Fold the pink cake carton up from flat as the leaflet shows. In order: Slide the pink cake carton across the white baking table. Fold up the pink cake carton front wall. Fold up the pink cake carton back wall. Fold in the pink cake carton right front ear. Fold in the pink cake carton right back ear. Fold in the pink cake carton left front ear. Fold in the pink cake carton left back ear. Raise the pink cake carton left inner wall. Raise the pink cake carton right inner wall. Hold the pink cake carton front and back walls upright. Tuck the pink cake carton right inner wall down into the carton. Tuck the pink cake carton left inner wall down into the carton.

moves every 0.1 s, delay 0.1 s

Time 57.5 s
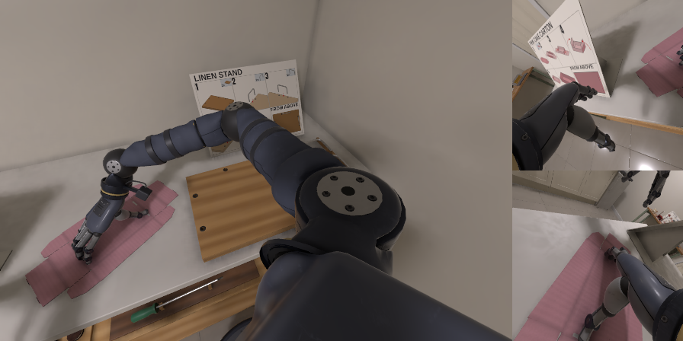C546 R404630309498600499445498416096t514463605i521630607m504630608r487631604l469625583e490563350 L367599238500600500585500447096t515512623i521394624m504394625r487393622l472396602e416616192 E442546

L499501500
hold
hold
hold
R499501500500500500500 E505501
Rt500503502 E524503
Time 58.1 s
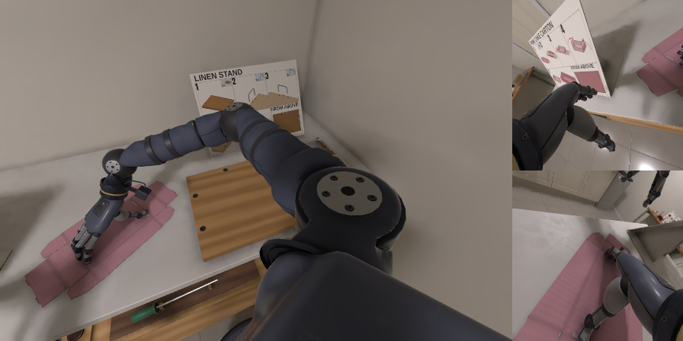C546 R404630309498600499446498416096t515463605i521630607m504630608r487631604l469625583e489563350 L367599238500600500585500447096t515512623i521394624m504394625r487393622l472396602e416616191 E442546

Rm499500500 E555507
E589511
E617514
E633516
Rt500502501m501500500 E633516
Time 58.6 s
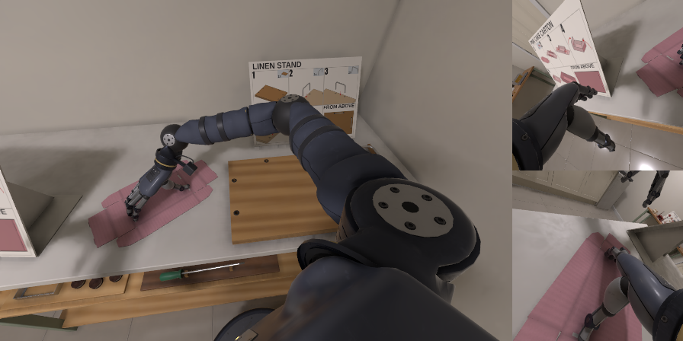C549 R443629339498600500418498443096t515463605i521630607m503631608r487631604l469625583e538562345 L382598289500600500558500419096t515512623i521394624m504394625r487393622l472396602e410614227 E464549

E619515
E592512
E556507
hold
Rt500501501m500499500
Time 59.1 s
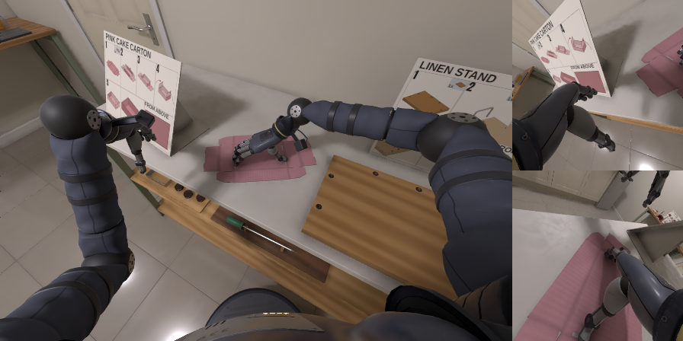C552 R508627354498600501400498493096t515463605i521630607m504631608r487631604l469625583e593561311 L430596341500600500509500400096t515512623i521394624m504394625r487393622l472396602e422613273 E495553

hold
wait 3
R501504500
R500506499
R496506492500497500500
R491506484499495500500
